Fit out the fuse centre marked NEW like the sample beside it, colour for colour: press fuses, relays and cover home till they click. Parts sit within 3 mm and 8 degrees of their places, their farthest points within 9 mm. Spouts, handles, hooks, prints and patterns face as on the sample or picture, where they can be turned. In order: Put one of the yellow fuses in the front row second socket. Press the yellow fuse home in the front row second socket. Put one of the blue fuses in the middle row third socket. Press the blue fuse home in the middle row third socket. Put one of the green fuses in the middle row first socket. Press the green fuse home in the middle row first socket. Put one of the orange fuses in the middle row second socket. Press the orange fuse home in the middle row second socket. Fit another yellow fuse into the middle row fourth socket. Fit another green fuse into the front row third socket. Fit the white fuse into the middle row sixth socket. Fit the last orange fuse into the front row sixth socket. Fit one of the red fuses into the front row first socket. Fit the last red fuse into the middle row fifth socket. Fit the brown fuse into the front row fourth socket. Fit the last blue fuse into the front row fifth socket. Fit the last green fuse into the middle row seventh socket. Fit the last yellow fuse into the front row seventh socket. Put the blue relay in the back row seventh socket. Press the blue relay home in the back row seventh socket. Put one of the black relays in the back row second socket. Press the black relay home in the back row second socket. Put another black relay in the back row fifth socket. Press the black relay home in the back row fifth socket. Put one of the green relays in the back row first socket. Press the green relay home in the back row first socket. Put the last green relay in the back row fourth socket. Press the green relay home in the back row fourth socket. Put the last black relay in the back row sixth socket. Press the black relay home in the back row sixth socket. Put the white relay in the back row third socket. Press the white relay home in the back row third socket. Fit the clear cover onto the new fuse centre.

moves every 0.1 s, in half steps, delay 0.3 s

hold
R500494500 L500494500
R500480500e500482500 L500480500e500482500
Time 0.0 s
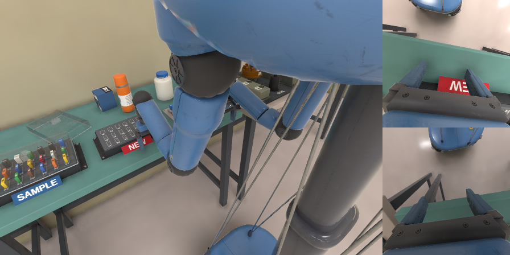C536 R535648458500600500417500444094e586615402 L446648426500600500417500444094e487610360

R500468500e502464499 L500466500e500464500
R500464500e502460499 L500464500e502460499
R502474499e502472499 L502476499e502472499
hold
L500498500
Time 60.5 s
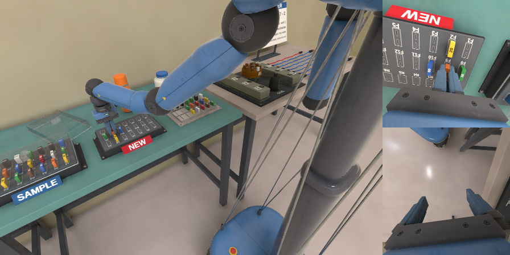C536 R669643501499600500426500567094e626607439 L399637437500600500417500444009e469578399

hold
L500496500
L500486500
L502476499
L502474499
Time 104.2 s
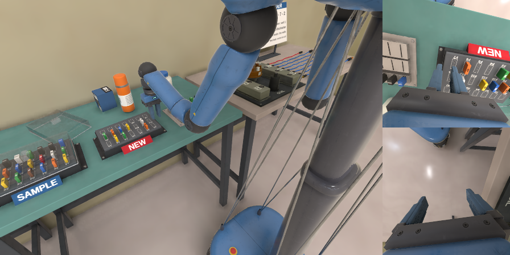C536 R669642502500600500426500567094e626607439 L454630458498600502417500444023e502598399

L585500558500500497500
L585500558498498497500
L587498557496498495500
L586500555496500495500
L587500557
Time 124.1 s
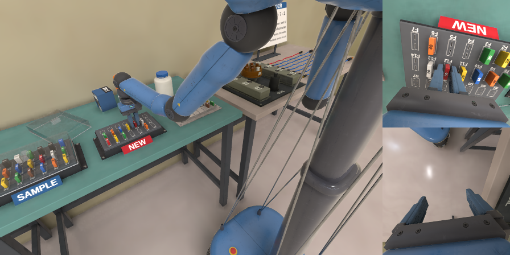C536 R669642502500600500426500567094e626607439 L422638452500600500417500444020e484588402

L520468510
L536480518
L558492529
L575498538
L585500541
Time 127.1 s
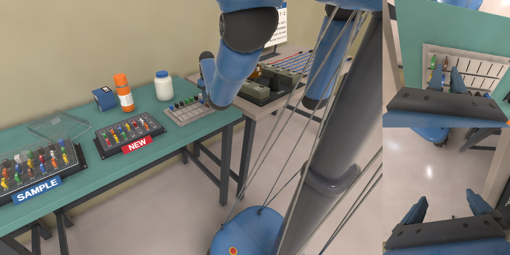C536 R669642502500600500426500567094e626607439 L515635499500600500416500445023e523590421

L500536500500496500500
L500538500
L502530499500498500500
L502518499
hold
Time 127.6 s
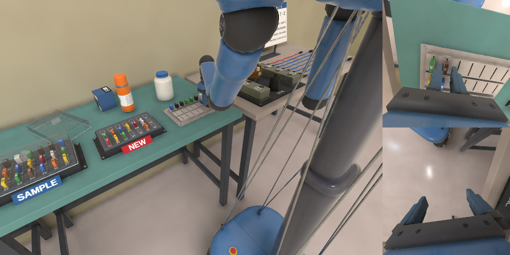C536 R669642502500600500426500567094e626607439 L515641499500600500417500444023e523590420

hold
L499500498500500500478
L499500498
hold
hold
hold
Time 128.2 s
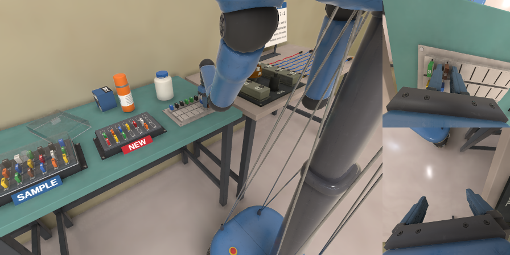C536 R669642502500600500426500567094e626607439 L515645499500600500418500443023e523591420

hold
L500498500
L500492500
L500482500
L499464498
L496450498
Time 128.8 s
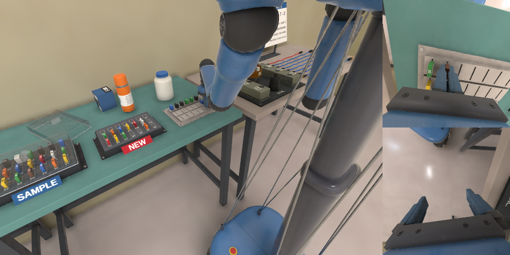C536 R669642502500600500426500567094e626607439 L515645499500600500418500443009e523591420

L487442490
L473440481
L453452468
L434470457500500500500
L424486450506500501500
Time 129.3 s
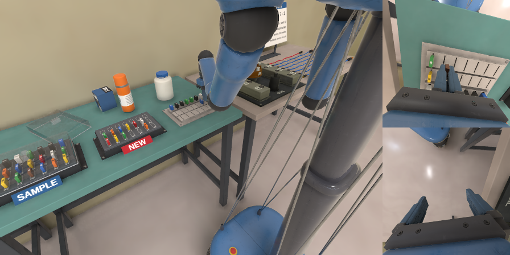C536 R669642502499600500426500567094e626607439 L513632498500600500418500443009e522590420

L416494446510502503500
L413498443508502504500
L416500443504500505500
L414500445504500505500
L414500445504500505500
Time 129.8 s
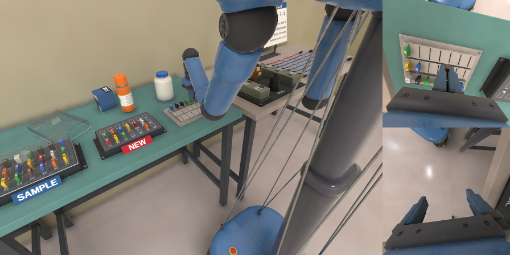C536 R669642502499600500426500567094e626607439 L493626485499600506417502444009e516595411

L416500443501500504500
L414500445
L413500443498500504500
L415500442
L418500442497500502500
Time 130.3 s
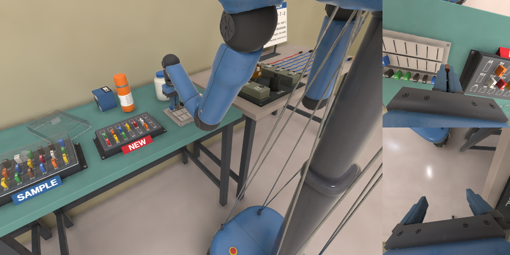C536 R669642502499600500426500567094e626607439 L469626469496600508417501444009e509599401

L416500443
L415500442496500501500
L418500442494500499500
L418498442495500496500
L420498445494500495500
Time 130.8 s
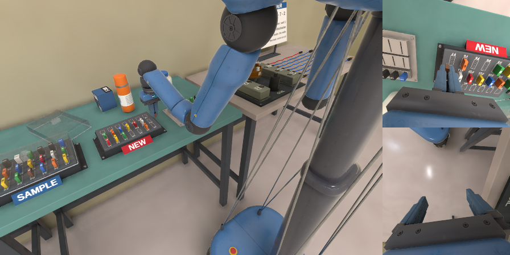C536 R669642502499600500426500567094e626607439 L445627453494600507417499444009e501599396

L435500454494500495500
L452504464494500495500
L470516478
L486526488
L495526496500500500500
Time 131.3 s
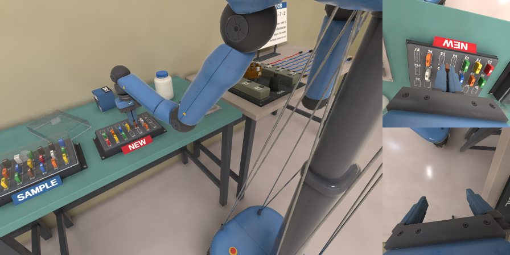C536 R669642502500600500426500567094e626607439 L424627439499600501417500444009e488594395

L500518500
L500508500
hold
L500500500
hold
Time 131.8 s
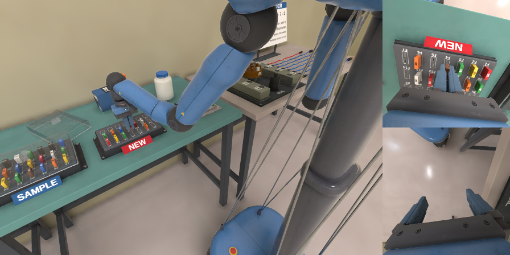C536 R669642502500600500426500567094e626607439 L421632436500600500417500444009e486593394

L500500500
L500506500
L500512500
L502518499
L500520500
L500524500
L500534500
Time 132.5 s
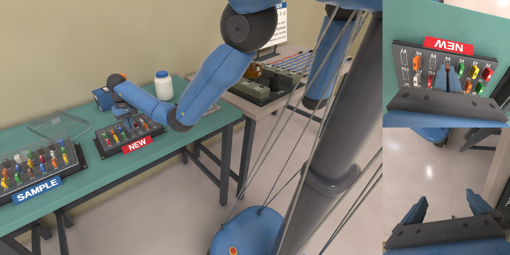C536 R669642502500600500426500567094e626607439 L421634436500600500417500444009e486593394

L498530501
L500526500
L500522500
hold
hold
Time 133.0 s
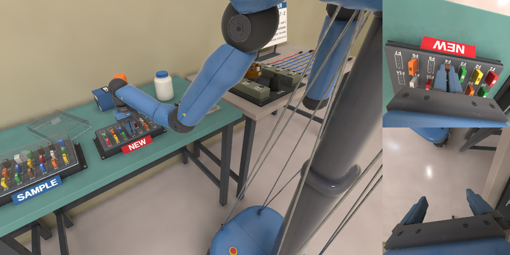C536 R669642501499600500426500567094e626607439 L421638436500600500417500444009e487594393

L500512500
L500504500499500498511
L500502500
hold
L500500500500500500500
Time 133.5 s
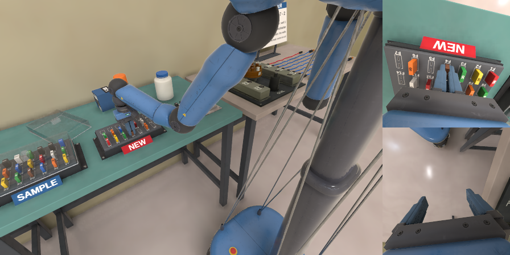C536 R669643501499600500426500567094e626607439 L421638436500600500417500444009e487594393

hold
hold
hold
L500492500
L500480500
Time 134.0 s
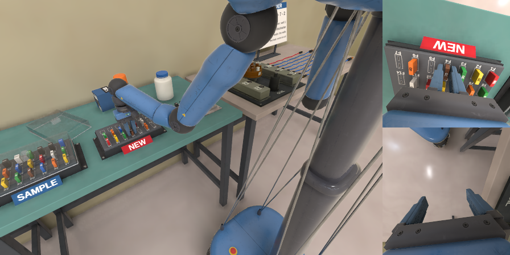C536 R669642502500600500426500567094e626607439 L421639436500600500417500444020e487594393

L502468503500500500503
L508462507
L521468517
L536482530
L555494549
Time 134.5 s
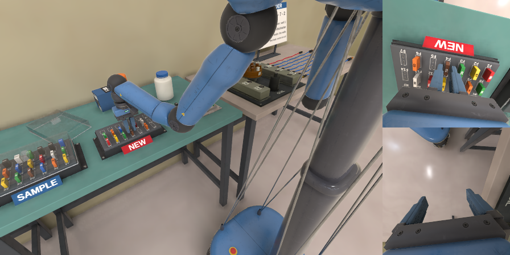C536 R669642502500600500426500567094e626607439 L422632437500600500417500444020e487593394

L570498562
L578500566
L581498569
L581500569
L581500569
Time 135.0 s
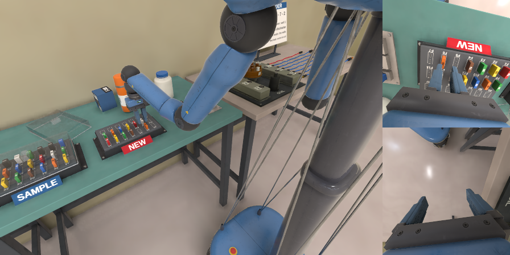C536 R669642502500600500426500567094e626607439 L436630449500600500417500444023e492595397

L581500569
L579500570502498499500
L579500570
L579500570
L579498570
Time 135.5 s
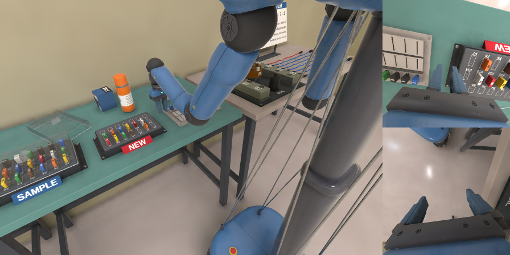C536 R669642502500600500426500567094e626607439 L459630468500600499417499444023e501595405

L581498569
L581498569
L581500569
L581500569
L578500569
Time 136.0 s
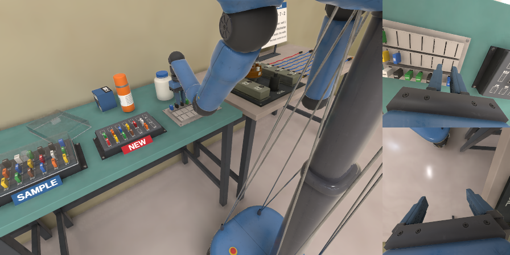C536 R669642502500600500426500567094e626607439 L481630488500600500418500443023e508592415

L570498562
L560500552
L544512537
L524522522
L510522510
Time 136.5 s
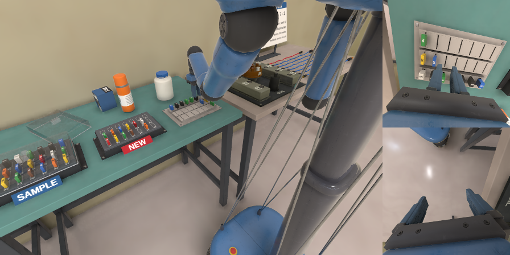C536 R669642502500600500426500567094e626607439 L502630507500600500418500443023e516583428

L501518502
L499512498
hold
L500498500
hold
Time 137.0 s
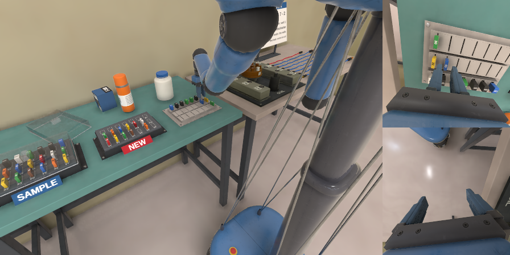C536 R669642502500600500426500567094e626607439 L507635511500600500418500443023e519579432

L500502500
L500512500
L500522500
L499534498
L500538500
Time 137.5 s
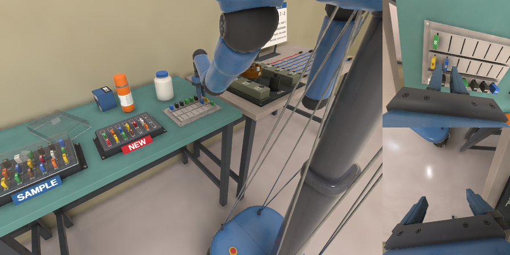C536 R669642502500600500426500567094e626607439 L507636511500600500418500443023e519580432

L500530500
L500516500
hold
hold
L500500500500500500478
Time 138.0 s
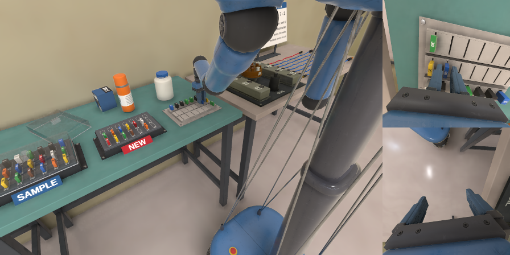C536 R669642502500600500426500567094e626607439 L507644511500600500418500443023e519579432

hold
hold
hold
hold
L500500497
L500498497
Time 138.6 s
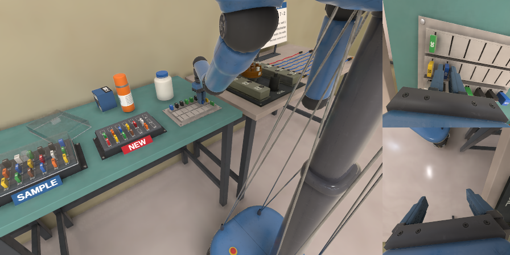C536 R669642502500600500426500567094e626607439 L507645511500600500418500443010e519579432

L500492500
L500482500
L499464498
L496448495
L486440488
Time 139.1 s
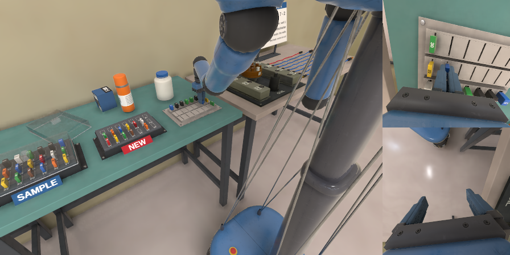C536 R669642502500600500426500567094e626607439 L507644511500600500418500443009e519579432

L473440475
L454454457
L439472444
L428486436
L423496433
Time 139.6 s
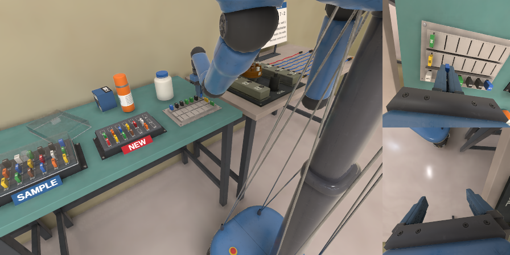C536 R669642502499600500426500567094e626607439 L504630508500600500418500443009e517582430

L422500431
L422500431
L422500431501502502500
L423500433504502505500
L423500433505500506500
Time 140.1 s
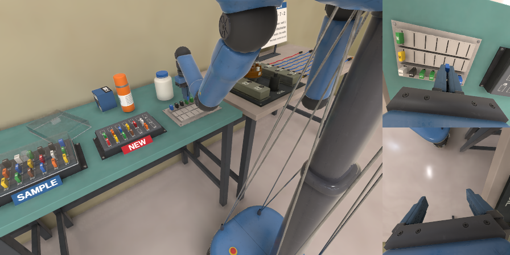C536 R669642502500600500426500567094e626607439 L484626491500600500418501443009e510590418

L422500431505500504500
L422500431502500503500
L422500431501500504500
L422500431
L422500431
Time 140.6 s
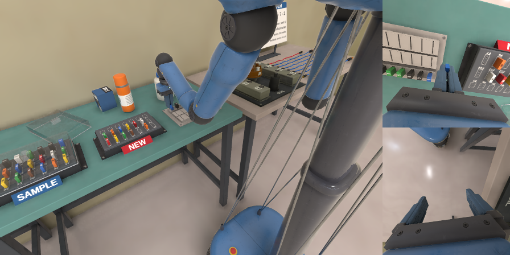C536 R669642502499600500426500567094e626607439 L463626472498600504417501444009e504596406

L423500433498500501500
L427500435496500501500
L438500442
L450504455496500498500
L471516472494500495500
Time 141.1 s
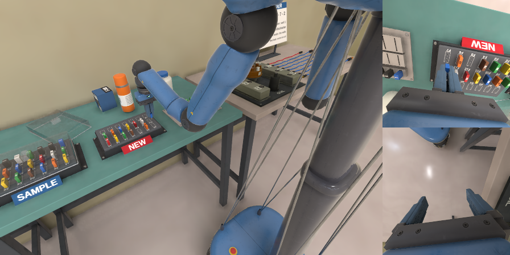C536 R669642502499600500426500567094e626607439 L441627453496600505417499444009e496597397

L486526485495500494500
L495526494498500497500
L500518500
L503510500
hold
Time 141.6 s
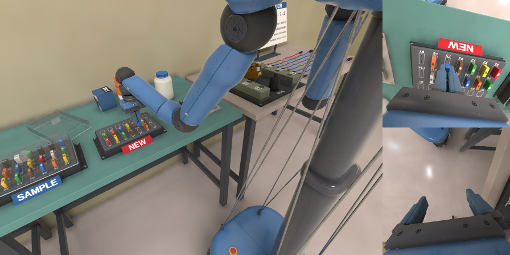C536 R669642502500600500426500567094e626607439 L429631441500600500417500444009e490595395

hold
hold
L498506501
L498512501
L500516500
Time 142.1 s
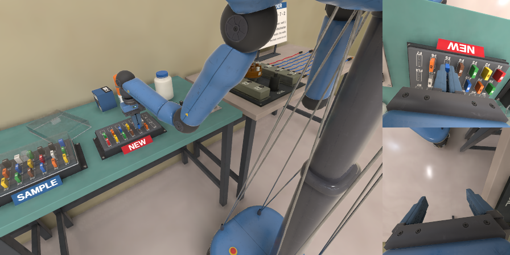C536 R669642502500600500426500567094e626607439 L429633442500600500417500444009e491595395

L500520500
L500524500
L500528500
L500528500
L500528500499500498500
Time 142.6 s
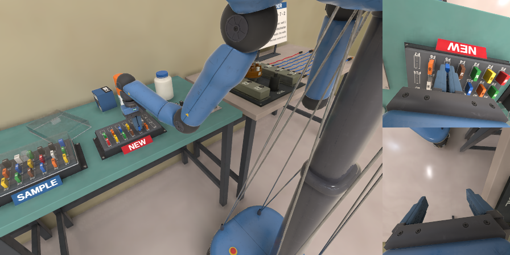C536 R669642501499600500426500567094e626607439 L429636442500600500417500444009e491595395

hold
L500524500
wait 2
L500512500
L500502500499500498510
L500500500
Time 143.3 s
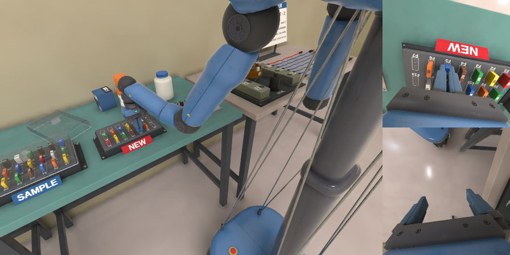C536 R670643501499600500426499567094e626607439 L429638442499600500417499444009e491595394

hold
hold
hold
hold
L498498501500500500503
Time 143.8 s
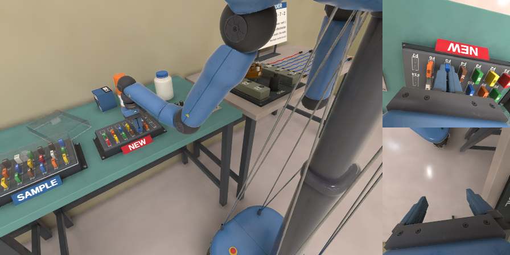C536 R669642502500600500426500567094e626607439 L429638442500600500417500444009e492596394

L500490500
L500482500
L503470500500502500500
L508462504500506500500
L522468516500520500500
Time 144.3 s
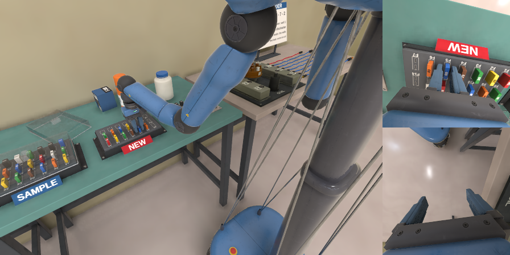C536 R669642502500600500426500567094e626607439 L429638442500600500417500444022e491596394

L541482527500538500500
L560494539500558500500
L575498551501574502500
L584498557502580503500
L588500558502584503500
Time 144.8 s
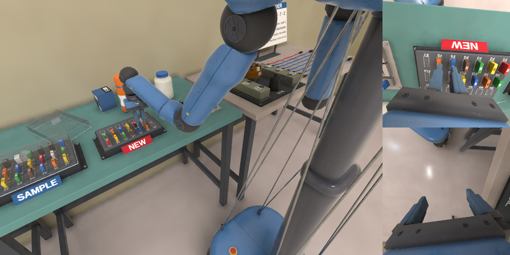C536 R669642502500600500426500567094e626607439 L436630446499600500407500464022e495596397

L586500560501586502500
L588500558500586503500
L588500558498584501500
L588500558497584500500
L588500558497586500500
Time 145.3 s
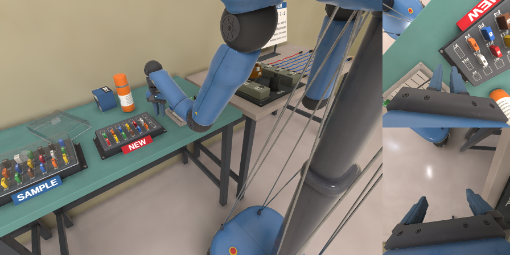C536 R669642502500600500426500567094e626607439 L457630461498600502406497534022e503598399

L588500558497586500500
L587498557498584497500
L587498557498584497500
L587500557499586498500
L588500558500586500500
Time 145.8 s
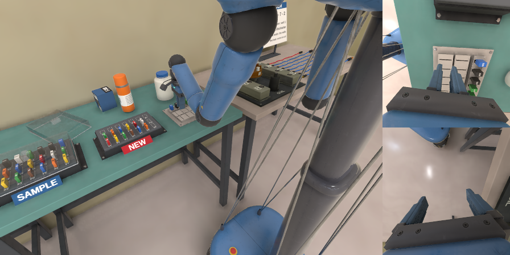C536 R669642502500600500426500567094e626607439 L482630477499600501462498592022e512597407

L588500558500584500500
L587500557500584500500
L577498551502576499500
L564500544502564499500
L544512531502544499500
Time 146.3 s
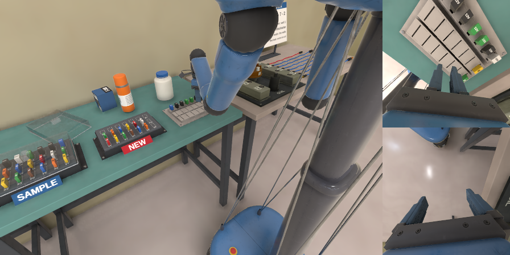C536 R669642502500600500426500567094e626607439 L509630495500600499550501587022e521590420

L526522518502526499500
L510524507502512499500
L503518500
L500510500500500500500
L500504500
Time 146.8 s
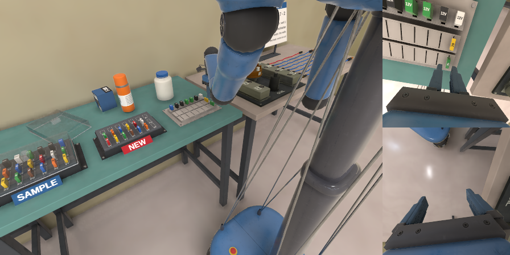C536 R669642502500600500426500567094e626607439 L522633504500600500583500556022e526587425

hold
hold
L500510500
L500524500500498500500
L499536498
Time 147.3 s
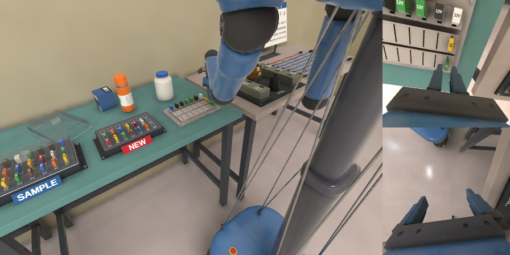C536 R669642502500600500426500567094e626607439 L522635504500600500583500556022e526587425

L499540498
L500530500
L500516500500500500479
L500506500
hold
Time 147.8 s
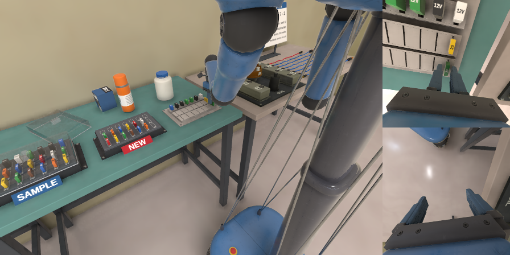C536 R669642502500600500426500567094e626607439 L522644504500600500583500556022e526587425

hold
hold
hold
L500498500
L500490500
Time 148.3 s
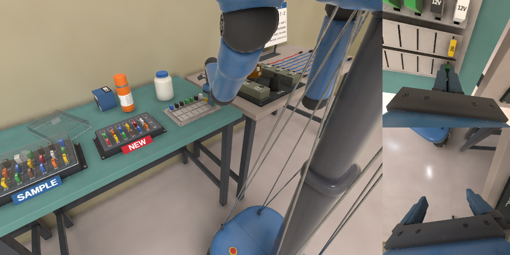C536 R669642502500600500426500567094e626607439 L522645504500600500583500556009e526587425

L500480500
L499464498500498500500
L498448497500494500500
L483440491500482500500
L465440481500466500500
L442454471500442500500
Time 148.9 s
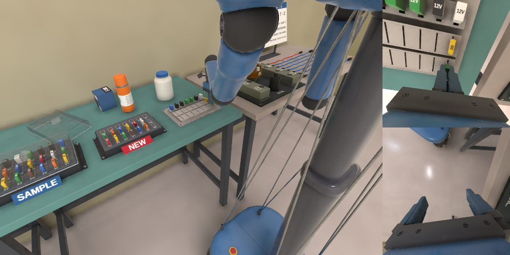C536 R669642502500600500426500567094e626607439 L522639504500600500582500557009e526587425

L424472463500420500500
L411488457499408498500
L406498454499402498500
L406500454500400500500
L406500454501400502500
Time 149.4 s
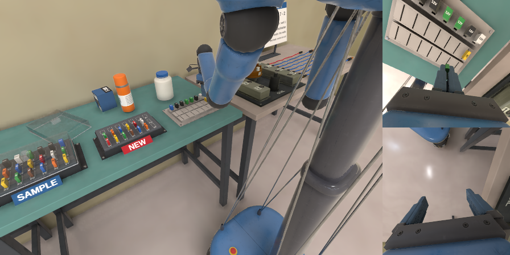C536 R669642502499600500426500567094e626607439 L507627497500600501541499591009e518590420

L406498454501398502500
L406500454501398502500
L406500454500400500500
L405500452502400499500
L405500452499400498500
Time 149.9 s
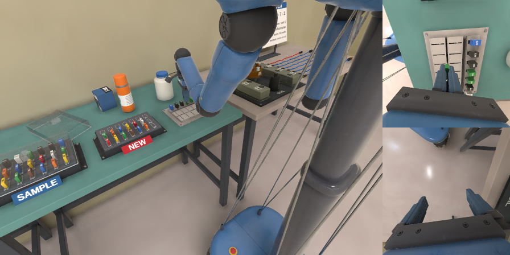C536 R669642502499600500426500567094e626607439 L484626486500600501456499590009e511593414

L406500454496400498500
L406498454497400500500
L410500456500402500500
L424500463500416500500
L440502471500436500500
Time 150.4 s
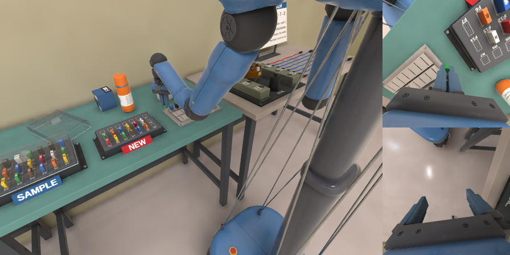C536 R669642502499600500426500567094e626607439 L457627472500600500401500515009e500592409

L461516479500460500500
L481526489500478500500
L493526498
L500520500
L503510500
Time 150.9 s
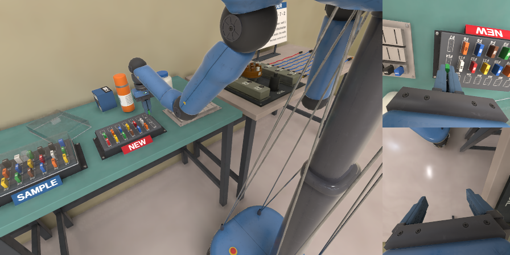C536 R669642502500600500426500567094e626607439 L437629463501600500416501446009e490590406

hold
L500500500
hold
hold
L500504500
